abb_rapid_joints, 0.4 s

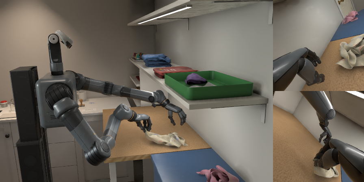R joints 28 30 -61 117 -7 -65 59, 519 53 906, 31 14 -94, 87 36 34, 0, tips 16 37 125, 24 49 124, 6 50 126, -13 47 121. L joints 57 44 -59 75 72 -34 -2, 745 119 898, 18 -14 -97, -75 62 -23, 36, tips 17 -22 123, 26 -74 125, 6 -75 125, -15 -74 121. Torso joints 656. Base. Camera 241 -1340 1463, 16 96 -22, 98 -17 -4
T_ROB_R: MoveAbsJ [28.2,29.7,-60.9,116.5,-7.2,-65.4,59.3], vmax, fine, tool0;
T_ROB_R: g_MoveTo 0.0;
T_ROB_R: Set_thumb [15.6,36.8,124.9];
T_ROB_R: Set_index [23.6,48.8,124.4];
T_ROB_R: Set_middle [5.6,50.4,126.2];
T_ROB_R: Set_ring [-12.6,47.2,121.2];
T_ROB_L: MoveAbsJ [56.7,43.8,-59.0,74.7,72.2,-33.8,-2.1], vmax, fine, tool0;
T_ROB_L: g_MoveTo 36.3;
T_ROB_L: Set_thumb [16.7,-22.0,123.3];
T_ROB_L: Set_index [26.0,-74.4,124.7];
T_ROB_L: Set_middle [5.6,-75.3,124.5];
T_ROB_L: Set_ring [-15.0,-74.0,120.7];
Set_torso [655.9];
Set_base [0.0,0.0,0.0];

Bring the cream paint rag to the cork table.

T_ROB_R: Set_thumb [21.1,73.3,107.7];
T_ROB_R: Set_index [21.8,30.5,115.9];
T_ROB_R: Set_middle [5.6,37.7,119.4];
T_ROB_R: Set_ring [-13.1,47.8,121.2];
T_ROB_L: MoveAbsJ [59.7,40.9,-58.8,71.1,81.7,-39.6,-14.5], vmax, fine, tool0;
T_ROB_L: g_MoveTo 35.4;
T_ROB_L: Set_thumb [16.9,-20.5,123.3];
T_ROB_L: Set_index [26.0,-73.4,124.7];
T_ROB_L: Set_middle [5.6,-72.9,124.3];
T_ROB_L: Set_ring [-15.0,-73.5,120.7];
